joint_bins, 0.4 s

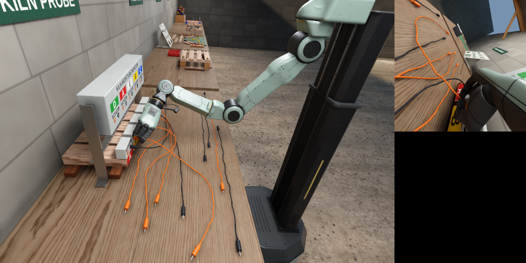R joints 0 33 79 48 -84 -92, 751 161 67, 47 18 -87, -3 98 18, 0, tips 22 47 127, 25 64 129, 8 54 76, -13 52 67. Torso joints 610. Base. Camera 536 939 622, -3 -85 -53, -100 0 6

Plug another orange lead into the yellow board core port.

129 133 117 129 131 124 0 128 128 128 128 128 128 128 128 128 128 128 128 128 128 128 128
